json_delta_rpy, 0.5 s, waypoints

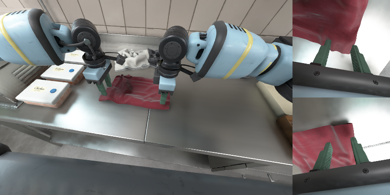R 470 -35 50, -5 1 -100, -100 5 5, 40. L 490 208 53, -5 0 -100, -100 7 5, 43. Base. Head 6 53. Camera 198 7 394, 60 6 -79, 10 -100 0

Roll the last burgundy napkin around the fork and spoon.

{"right": {"position": {"x": 0.2, "y": 1.4, "z": -31.7}, "rotation": {"roll": 0.1, "pitch": -0.1, "yaw": 0.0}, "grip": 0.34}, "left": {"position": {"x": 5.0, "y": 3.3, "z": -34.5}}, "head": {"pan": -0.1, "tilt": 0.0}}
